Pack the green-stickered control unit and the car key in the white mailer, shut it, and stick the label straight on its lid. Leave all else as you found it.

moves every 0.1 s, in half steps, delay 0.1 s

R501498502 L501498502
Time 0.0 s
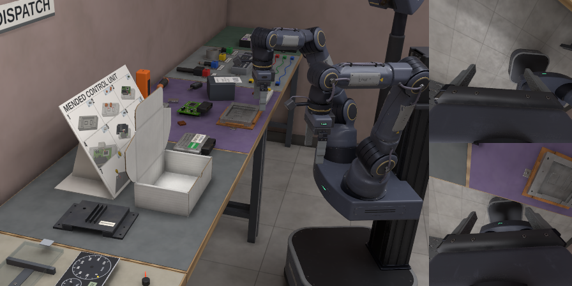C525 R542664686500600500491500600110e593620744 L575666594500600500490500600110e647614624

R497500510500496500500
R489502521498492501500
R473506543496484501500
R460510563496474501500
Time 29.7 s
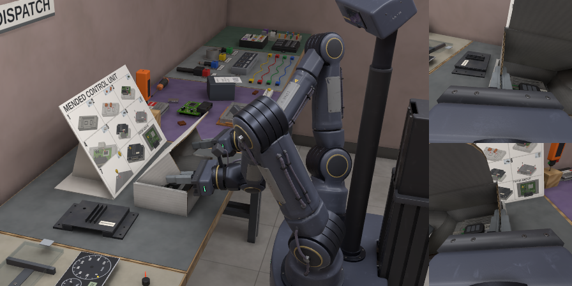C525 R488669609410531532536507593002e582598629 L472673563404517521520493598002e526604499

R500500497499498498540
R500500497499498498540
R500500497499500498540
R500500497499500498540
R502500499499498498540
R501498502500500500539
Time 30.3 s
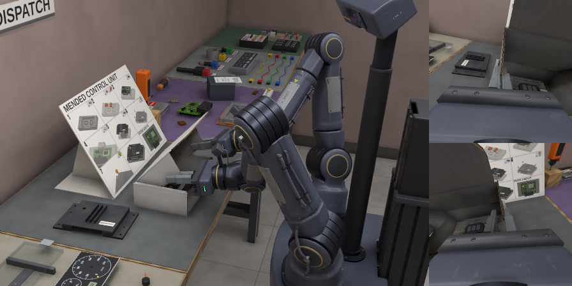C525 R488670608410531532536507593024e582598629 L472673563404517521520493598002e526604499

hold
hold
hold
hold
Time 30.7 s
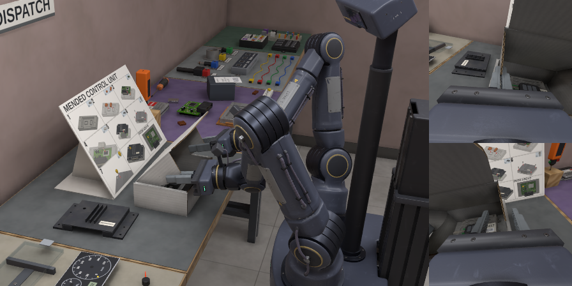C525 R488669609410531532536507593055e582598629 L472673563404517521520493598002e526604499

R507496500
R520492497502498499500
R535484496507496492500
R549474498514492482500
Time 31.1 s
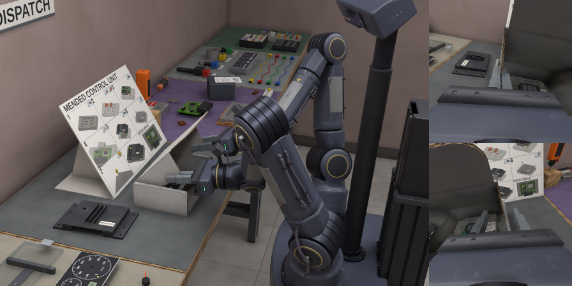C525 R490669608410532531535506594055e584598630 L472673563404517521520493598002e526604499

R554468502521488471500
R549466505528482464500 L503500500
R537464509531478459500
R531460511532476456500
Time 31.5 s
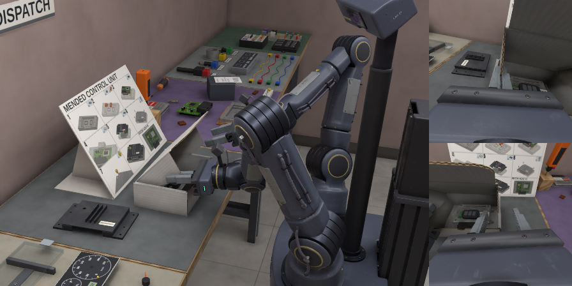C525 R500662609416546529524484596055e603600634 L472673563404517521520493598002e526604499

R530460513530472457500
R527458512529468455500
R524454512529464455500
R516452508527462457500
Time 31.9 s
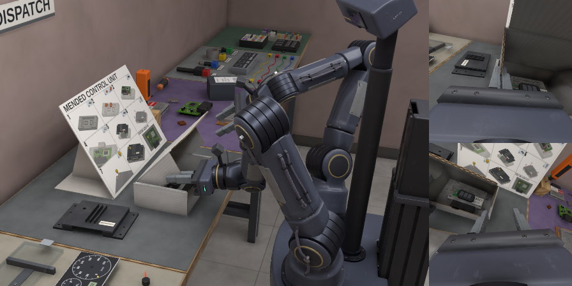C525 R506653612428565524495460592055e614604637 L472673563404517521520493598002e526604499

R508454504526460458500
R498456497523460457500
R487456490521458459500
R477462483518456461500
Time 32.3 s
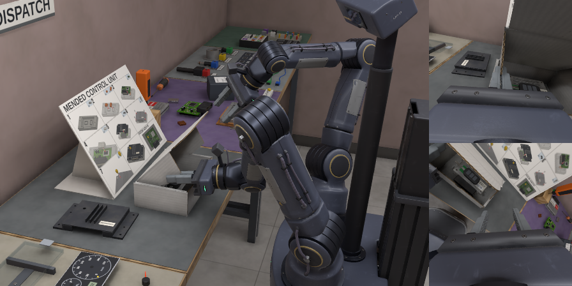C525 R507643612445581518457454577055e610603637 L472673563404517521520493598002e526604499

R470466477515452461500
R466474476512452463500
R464478472509452466500
R459484466507454470500
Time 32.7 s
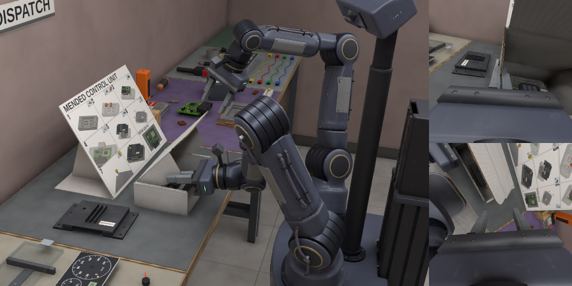C525 R500637607465593511422465552055e594598631 L472673563404517521520493598002e526604499

R454490457505460474500
R446498448502472483500e410502455
R442508441500484490500
R455518441
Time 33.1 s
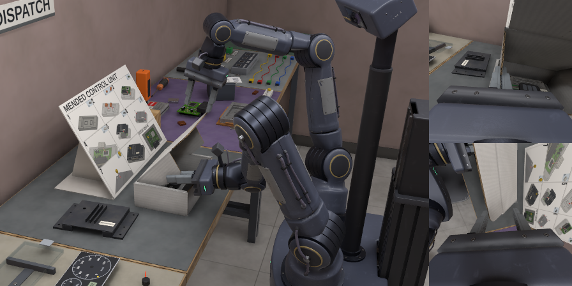C525 R489635598479598506407478529055e574598623 L472673563404517521520493598002e526604499

R474530449
R500540464
R517548479
R519556488
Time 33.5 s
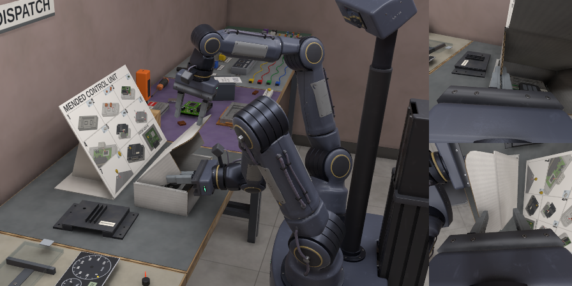C525 R485642589480598506406479528055e565599618 L472673563404517522521493598002e526604499

R510562493
R494562499
R485556504
R478548507
